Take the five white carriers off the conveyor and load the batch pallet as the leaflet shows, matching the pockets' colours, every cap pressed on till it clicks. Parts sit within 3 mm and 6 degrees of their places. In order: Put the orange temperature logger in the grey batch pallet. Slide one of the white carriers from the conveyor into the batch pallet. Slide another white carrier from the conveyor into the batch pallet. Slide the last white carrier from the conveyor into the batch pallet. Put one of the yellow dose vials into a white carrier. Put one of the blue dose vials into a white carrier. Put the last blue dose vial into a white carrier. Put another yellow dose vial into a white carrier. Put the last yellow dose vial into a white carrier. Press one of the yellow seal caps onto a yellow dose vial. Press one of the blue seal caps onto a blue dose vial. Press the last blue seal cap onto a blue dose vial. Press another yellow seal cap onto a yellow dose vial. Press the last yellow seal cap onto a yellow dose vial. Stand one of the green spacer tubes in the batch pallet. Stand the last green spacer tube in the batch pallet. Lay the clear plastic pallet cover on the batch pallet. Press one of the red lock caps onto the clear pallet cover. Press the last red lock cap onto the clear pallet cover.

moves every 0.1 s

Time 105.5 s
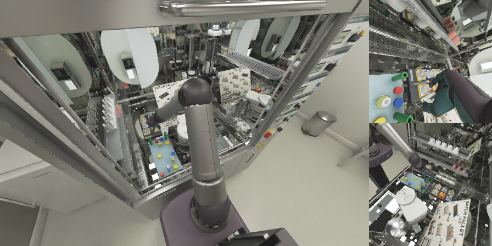C545 R449663395512595530407500536025t515519625i515574626m506543574r490540566l478539560e508551326

R531498433495491501500
R532498433495491501500
R532497433495492501500
R532497433495492502500
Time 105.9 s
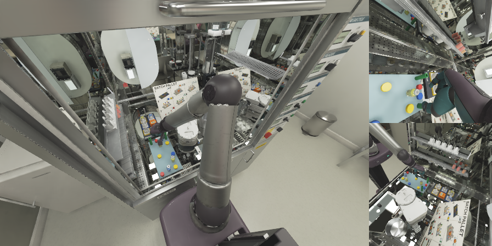C545 R458663374508596526404501527025t515519625i515574626m506543574r490540566l478539560e525545321

R531498433495492502500
R531498433495492502500
R531498433495491501500
R531500434495491501500
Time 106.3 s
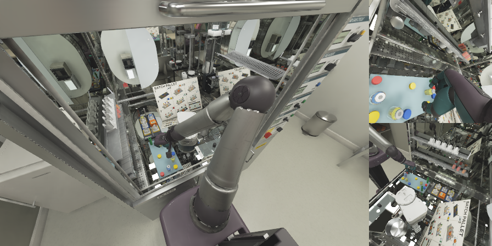C545 R468662353504597522402500518025t515519625i515574626m506543574r490540566l478539560e541543314

R530504435495492501500
R527515442495493501500
R523524451496494501500
R515527467
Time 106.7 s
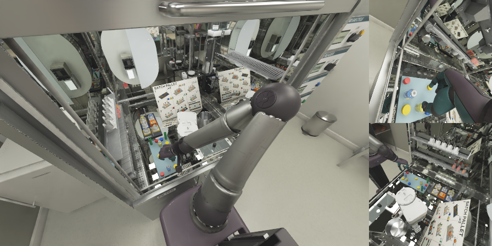C545 R475666337502598519401500511025t515519625i515574626m506543574r490540566l478539560e553545310

R508525481e522527526
R503517491499499500500e513520520
Re507512512
hold
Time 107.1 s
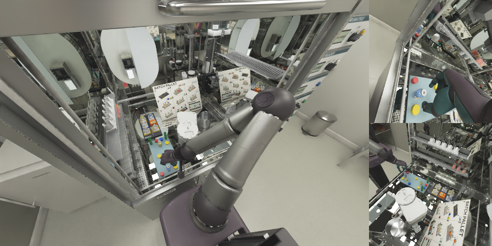C545 R477672332501599517400500509025t515519625i515574626m506543574r490540566l478539560e559552316

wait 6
R500500500
hold
hold
hold
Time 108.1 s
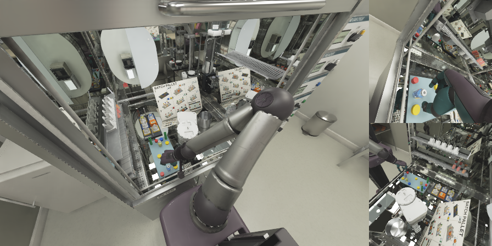C545 R477672332502599517400500509025t515519625i515574626m506543574r490540566l478539560e559553317

R498504500
R496508501
R495514502
R495517502
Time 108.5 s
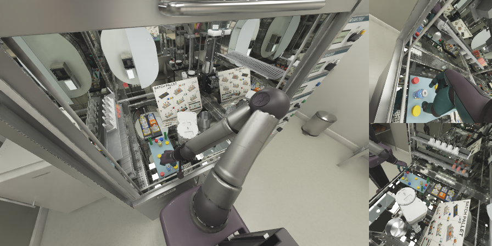C545 R476674332502599517400500509025t515519625i515574626m506543574r490540566l478539560e559555321

R496517501
R498515500
R499510499
hold
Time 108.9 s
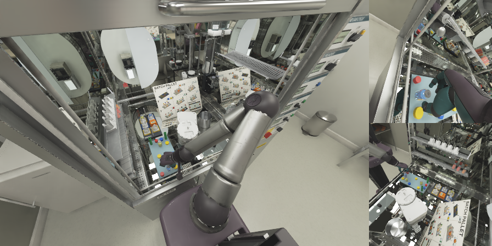C545 R475679333502599517400500509025t515519625i515574626m506543574r490540566l478539560e560562327

hold
hold
hold
Rt500506500i500494500
R501501500
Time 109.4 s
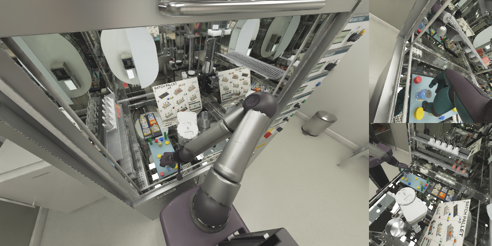C545 R475680333502599517400500509021t515522625i515572626m506543574r490540566l478539560e560562328

Ri500494500
Rt500505500i500494500
R500500499t499505500i500494500
Rt500505500i501494500
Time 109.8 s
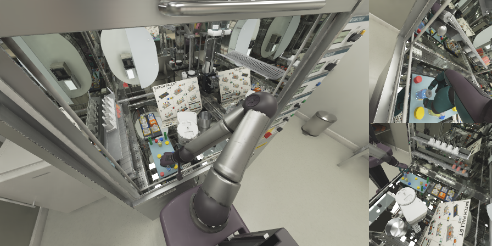C545 R475680333502599517400500509011t515528625i515564626m506543574r490540566l478539560e560563328

Rt500505500i501493500
Rt500505500i501493500
R500498499t500503499i500496499
R501493500t501507498i501493497m500500498r500500499l501500499
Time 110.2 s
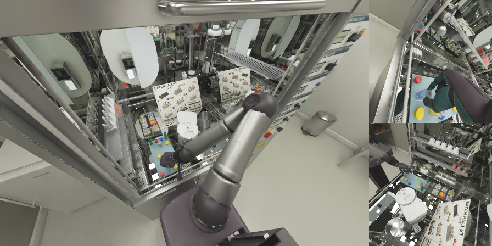C545 R475680333502599517400500509008t515530625i516562627m506544574r490540566l478539560e560563328

R500485502t501512496i501489495m500500497r500500497l501500497
R496473510500501500500t501513496i502489496m500500497
R489464521500503500500i502488496m500500497r500500497l501500497
R480463535500506500500m500500497r500500497l501500498
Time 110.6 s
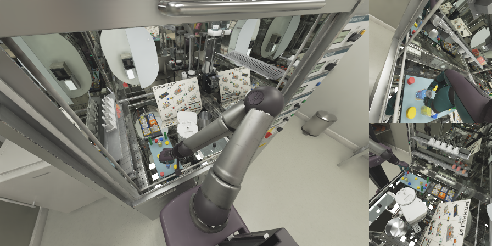C545 R473672337502599517401500511007t515531624i516561625m507544570r490540562l479539556e556554321

R472467545500507500500m500500497l500500498
R466473553500509501500m500500497r500500497l500500498
R463478557500509501500
R462481559501510501500m500500497r500501497l500501498
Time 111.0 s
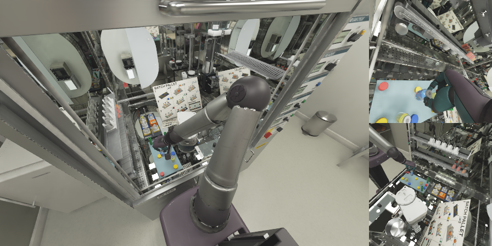C545 R463664353503599516402500520007t515531624i516561625m507544567r491540559l479539554e540544316

R462482559501510500500
R462482559501510500500m500500497l500501498
R462482559501509500500m500500497r499501498
R462482559501509500500
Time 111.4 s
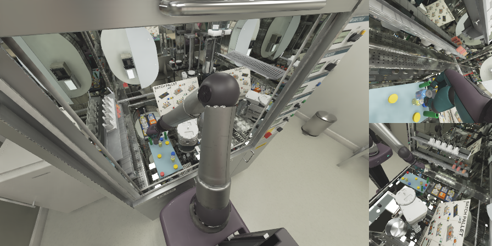C545 R453660370505599516404500529007t515531624i516561625m507544564r490541557l479541552e521543317

R462482559501509500500
R462482559501510500500m500501499r500502499l500501499
R462482559501510500500
R463483559501510500500
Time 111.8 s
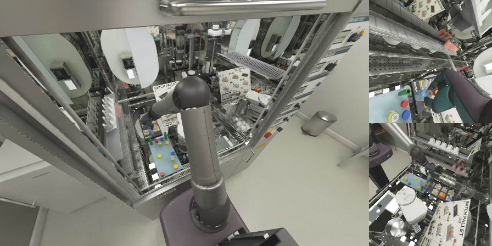C545 R439654391507599515408500540007t515531624i516561625m507545562r490543556l478542551e505546319

R463483559501509500500
R463483559501509500500
R463484559501509500500e452535515
R463488558501510500500
